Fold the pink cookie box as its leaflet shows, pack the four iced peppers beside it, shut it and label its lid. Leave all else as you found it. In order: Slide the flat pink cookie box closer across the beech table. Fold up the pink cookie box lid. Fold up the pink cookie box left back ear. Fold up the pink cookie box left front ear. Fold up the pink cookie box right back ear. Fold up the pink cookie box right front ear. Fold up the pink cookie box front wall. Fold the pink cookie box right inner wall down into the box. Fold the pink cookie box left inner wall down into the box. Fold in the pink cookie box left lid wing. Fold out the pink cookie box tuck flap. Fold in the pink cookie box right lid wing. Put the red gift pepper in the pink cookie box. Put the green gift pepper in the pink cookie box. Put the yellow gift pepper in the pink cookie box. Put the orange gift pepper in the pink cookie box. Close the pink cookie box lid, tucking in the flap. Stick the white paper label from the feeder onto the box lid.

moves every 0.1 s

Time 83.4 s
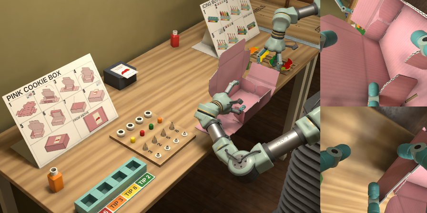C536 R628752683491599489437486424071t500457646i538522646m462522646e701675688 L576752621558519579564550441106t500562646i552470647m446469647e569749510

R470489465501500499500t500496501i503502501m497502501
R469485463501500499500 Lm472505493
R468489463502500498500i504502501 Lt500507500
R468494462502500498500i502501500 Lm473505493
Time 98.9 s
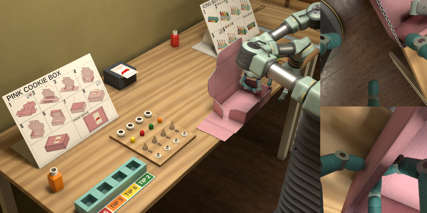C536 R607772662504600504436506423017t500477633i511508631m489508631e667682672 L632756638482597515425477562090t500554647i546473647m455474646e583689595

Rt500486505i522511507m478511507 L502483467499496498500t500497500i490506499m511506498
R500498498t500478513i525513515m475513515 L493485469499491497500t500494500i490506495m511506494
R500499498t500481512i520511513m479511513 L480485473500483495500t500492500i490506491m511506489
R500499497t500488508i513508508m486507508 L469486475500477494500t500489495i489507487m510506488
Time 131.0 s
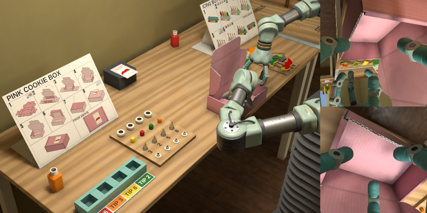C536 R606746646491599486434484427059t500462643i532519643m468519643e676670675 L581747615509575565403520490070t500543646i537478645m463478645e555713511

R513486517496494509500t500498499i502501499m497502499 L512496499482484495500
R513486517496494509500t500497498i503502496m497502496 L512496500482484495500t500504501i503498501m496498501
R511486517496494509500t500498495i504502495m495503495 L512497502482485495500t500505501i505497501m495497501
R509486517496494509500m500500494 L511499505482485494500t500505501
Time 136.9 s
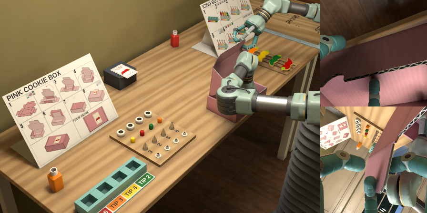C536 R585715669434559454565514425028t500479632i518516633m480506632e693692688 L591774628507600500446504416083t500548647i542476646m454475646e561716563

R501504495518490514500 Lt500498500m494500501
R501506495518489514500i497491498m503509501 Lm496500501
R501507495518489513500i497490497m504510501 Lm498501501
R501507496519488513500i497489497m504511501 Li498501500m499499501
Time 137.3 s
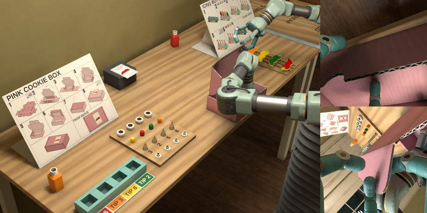C536 R586716668430557457569538438027t500479632i518515633m480506632e696695690 L591774629507600501446504416086t500548647i542476646m450474646e561716563

R501506496519488513500i497489497m503509501 Lt500494499i493504499m509503500
R501505496519488512500i497488497m504509501 L500508498499500498500t500490498i487508498m516506499
R502505496518488512500m504510500 Lt500488499i486508498m519509499
R502505496518487511500i497487496 Lt500493499i494504499m517508499
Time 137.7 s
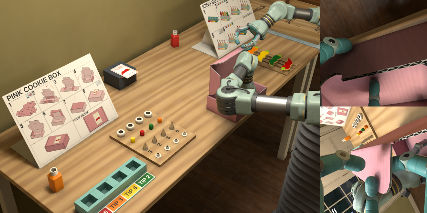C536 R586718667428556460569556455027t500479632i518514633m481508633e698697690 L591774629507600501447504416075t500544645i535480645m454474646e561717563

R503505496518486511500i497487496m504511500 Lt500493499i494503499m510505500
R502505497519486510500i496487495m504511501 Lt500496497i496502497
R502505497519486510500i495486494m504512501e500501500 Lt500497497i498501497m500500501
R502505498519486510500 Lt500500498
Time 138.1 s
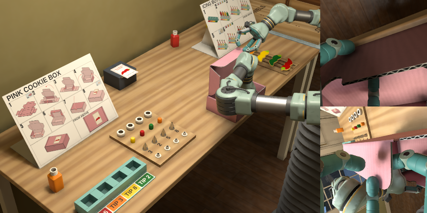C536 R587721666427556460566573481027t500479632i521513635m482509632e700699691 L591774629507600501446505416059t500536643i532482644m465480644e561717563

R503505498519486510500i494486492 Lt500508504i507495503m496497503
R503505498519486510500i493486491m503512502 Lt500512504i512492504m491495503
R503505499519486510500i492485491 Lm490494503
R502504499519486510500i492485490 Lt500512503i505497501m489493503
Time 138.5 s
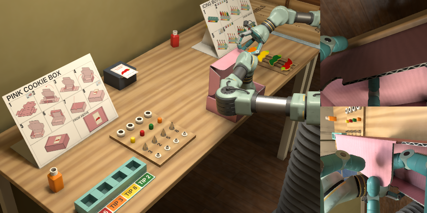C536 R588723665427556460560580503027t500479632i521513635m483509631e700700691 L591774629507600501446505416069t500540644i540477647m464480645e561717563

R502502500516488509500i491485489 Lt500512503m488492503
R501500500511493506500i491484488m501511503 Lt500512502m488491502
R501497501503499501500m501511503 Lt500512502m488490502
R500494501495504495500i490484487m500511503 Lt500512501m487490501
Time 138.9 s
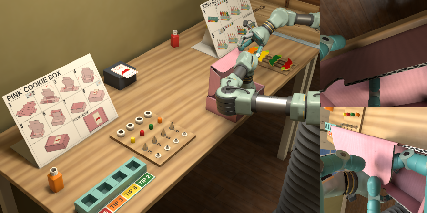C536 R588725665427555459551583521027t500479632i521513635m484510632e701702691 L591774629507600501447504416077t500546646i543475647m461479646e561717563

R499492501489508491500i490484486m500511503 Lm487489501
R498492501485509489500i489484486
R498492501484510488500i489484485m499510504 Lm490492501
R498492501484510487500i488484484 Lm492494501
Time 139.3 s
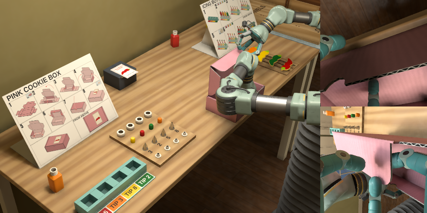C536 R588723665430557456562578503027t500479632i521511635m484512631e698700690 L591774629507600501447504416087t500552647i543475647m454473647e561716563

R499492501485511487500 Lm495496501
R499492501485511487500i487485484m498509505 Lt500502501m497497501
R499493501485511486500i486485483m498508505 Lm499499501
R499493502485510486500i486486483 Lt500500501m500500501
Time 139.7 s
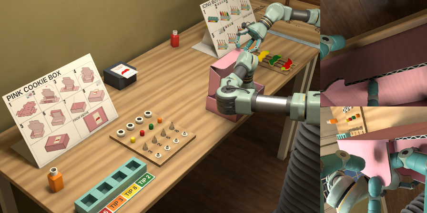C536 R587722666434559453573566481027t500479632i521510634m483512632e696698690 L591774629506600501446504416090t500553647i543475647m452471647e561716563

R499494502485510486500 Lm501501501
R499494502485510486500i486487483m499508504 Lt500499500m502502501
R499494502486511486500i485488484m499508504 Lt500499500m503504501
R499494502486511486500 Lt500498500m504505501
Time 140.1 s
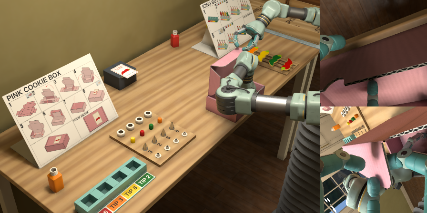C536 R587721666438560449578550463027t500479632i520508632m481511633e692696688 L591774629506600501446504416089t500552647i543475647m452470647e561716563

R500495502486511486500 Lt500497500m505506501
R500496502486511485500 Lm506507501
R500497502487512485500i486490485m502507502 Lt500496500m507508500
R500498502487512485500i486491486m503507502 Lt500495500m508509500
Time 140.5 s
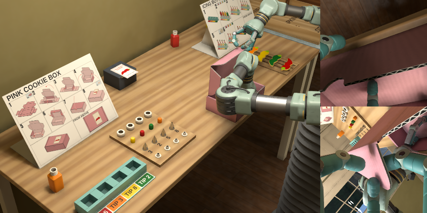C536 R586720667441560446579526444027t500479632i518507631m479512634e690694687 L591774629507600501446504416089t500552647i543475647m453470647e561716563

R500498502487512485500m504506501 Lt500494500m509510500
R500498503487512485500i487493488 Lm509509500
R500498502487512485500m505504500 Lt500494500m508509500
R500498502486512485500i489494489m505503499
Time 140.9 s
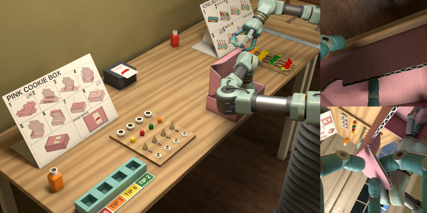C536 R586720668444561444572503431025t500479632i516505630m480514635e687693686 L591774629507600500447504415083t500551646i543475647m458476646e561716563

R507499509489509487500i490495490m506502499 L502508497t500493500
R519499521493506492500i491496491m506502498 Lm505505501
R530503531498504496500t500492500i499502494m499505498 Lt500493500m504504501
R537511537500506499500i501504495m498505497
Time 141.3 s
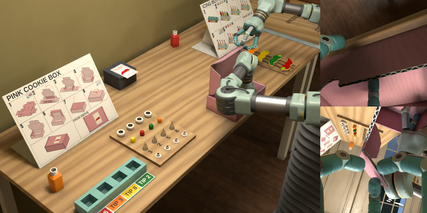C536 R590719672446561442565488425024t500478633i512505626m480515635e689692687 L591774628507600500446504416079t500548646i543475647m461477646e561716563

R537521534500508499500t500493500i507506501m496503498 Lm502504501
R533531530499511499500i511508508m496499499 Lt500496500m501503501
R527538523499514498500t500496501i513508509m494499501 Lm500502501
R521544515499516498500t500493505i514509512m491501506 Lm500501501
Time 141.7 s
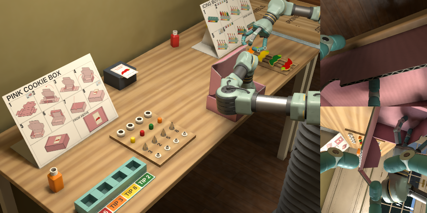C536 R601728684440561449556486418040t500471633i522512630m476517633e703697692 L591774629506600500446504416079t500548646i543475647m461479646e561716563

R514547506499517499500t500492506i511506509 Lm499500501
R507548498499517499500m495502505
R498541490499514499500m498501502 Lm498499502
R487530483499509499500
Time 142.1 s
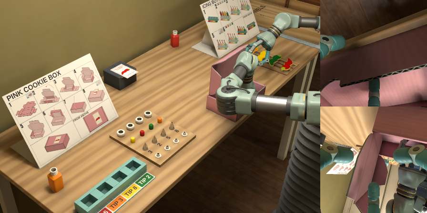C536 R604744685432562460539485409058t500463639i532518639m468519639e713705693 L591774629506600500446504416079t500548646i543475647m461478646e561716563

R483518482 Lt500496501m497498502
R486509487
Lm496497502
R498500498 Lt500497500m495497501
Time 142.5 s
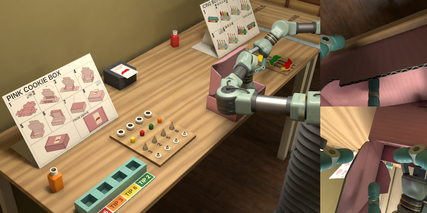C536 R599749681431562462536484408059t500463639i532518639m468519639e709708693 L591774628507600501446504416079t500547647i543475647m461478647e561716563

Lt500498500m495497501
Lm494496501
R499499498
R491501496501498501500 Lt500499500m493495501
R484502491501497502500e483503496
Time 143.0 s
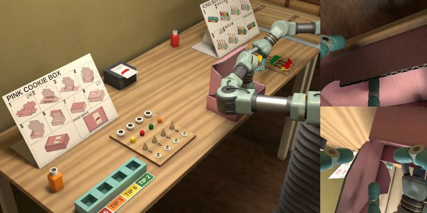C536 R599749680431562462536484408059t500463639i532518639m468519639e709708693 L591774628506600500446504416079t500547647i543475647m460478646e561716563

R492503485501499502500e491500499 Lm492494501
R506502479501503501500
R517502475501506500500 Lm491494501
R519501471501507500500 Lt500500501m491493501
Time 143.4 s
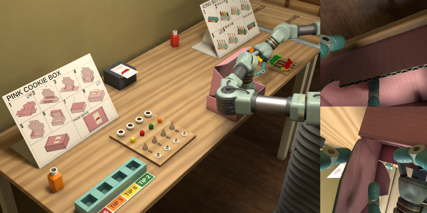C536 R598750675430561464535486407060t500461639i532518639m468519639e710707693 L591774628506600500446504416079t500547646i543475647m460478646e561717563

R511500468501508500500t500501500 Lm490493501
R501500465501509501500t500504500 Lt500501501
R489498467502510501500 Lm490493501
R479497470503511502500t500506499
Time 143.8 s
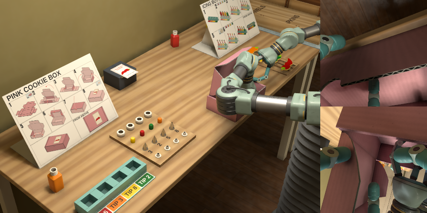C536 R599751665425562474524488403061t500459640i532518639m468519639e712701693 L591774629506600500446504416082t500548647i543475647m456475646e561717563

R471496476504511502500t500506499 Lm492494501
R466497482505512502500t500506498
R464498490505514502500t500507498 Lm495495501
R465500498505515503500 Lt500501500m497496501
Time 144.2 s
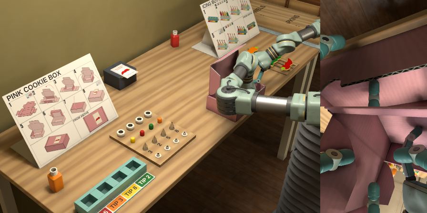C536 R589750660422561489510494401057t500465638i532518639m468519639e701700691 L591774629506600500446504416086t500548647i543475647m452473646e561717563

R474500502504512503500 Lm499497501
R488499501502506502500t500500501 Lm501498501
R509498499499496500500t500498501 L501507498m502498501
R527498498496487498500t500497501 L501504499499502498500m503499501
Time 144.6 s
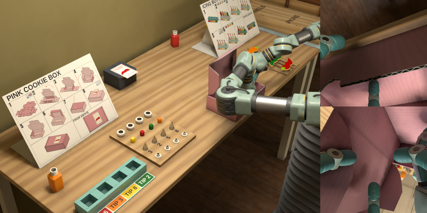C536 R586750660420560493505495400056t500467638i532518639m468519639e696704690 L591774629507600501447504416086t500548646i543475647m452473647e561717563

R539498503494482497500t500496501 L499496503499504498500m504500501
R544499508494482498500t500496501 L498485506499507498500m505500501
R542496503495488499500t500496501 L498466507t500501500m506500501
R540493492t500498501 L499448503500504499500m503502500
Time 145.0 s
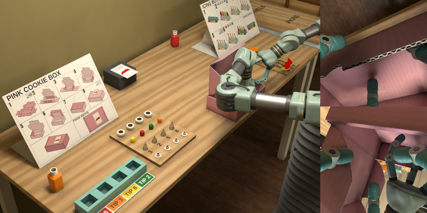C536 R598750662424561477521489403059t500463639i532518639m468519639e709698693 L590770630508600499442504419084t500549647i543475647m457473647e561714564

R539488482 L501439496
R538484480500499500500t500501500 L502439488m500502499
R541476487 L502447473t500499500
R543470495 L502457459t500497500i497502500m502502500
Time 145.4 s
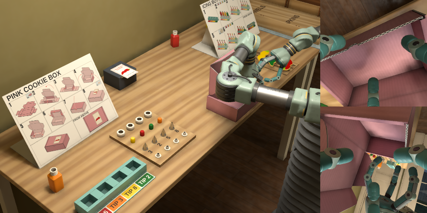C536 R613744657425561475523489403059t500463640i532518639m468519639e721696694 L591749626508600500441505419082t500549647i543475647m458475647e560701563

R541468500 L501468447500499500500t500490494i490506492m509506492
R535470501 L498475440500497500500t500495499i496503499m505503499
R523480500 L491484436499494501500t500483497i481511496m520512495
R512489500 L485493433499491501500t500496496i497502496m503502496
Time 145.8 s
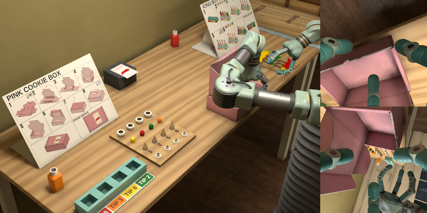C536 R623736658425561475523489403059t500463639i532518639m468519639e734691693 L590742609508600501443505418063t500540644i535480644m466480644e555697547

R504496499 L480499431499489502500t500491497i488507495m511507495
L479502430499488502500t500506499i506497498m494496498
L479502430499488502500t500500499i500500499m500500499
L480501430499488502500t500490495i489506495m511506495e507500422
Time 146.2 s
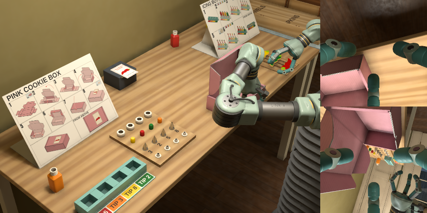C536 R624735658425561474523488403059t500463639i532518639m468519639e735691693 L582742584505600501456503410052t500536641i529483640m471483639e553698523

L480501430499488502500t500499499i501499500m499500500e513499420
L480501430499489502500t500504499i505497500m494497500e520498421
L480502430499489502500t500508501m490494502
L480502431499489503500
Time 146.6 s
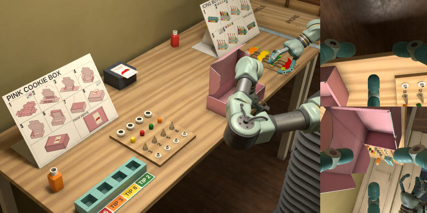C536 R624735657425561474524489403059t500463639i532518639m468519639e735691693 L575743560503600501468502405056t500537639i531482639m469482639e559698495

L480501431499488503500
L480500434499488503500t500500499i501499500
L486500451
L493499473t500501500
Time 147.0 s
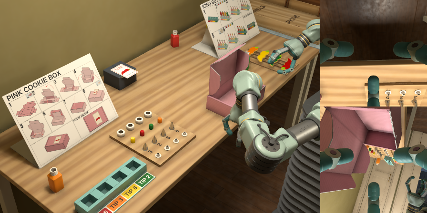C536 R624735657425561475523489403059t500463639i532518639m468519639e735691693 L569743540500600501480501402058t500537639i532481639m468481639e572699472

hold
L500499499499499500500
hold
hold
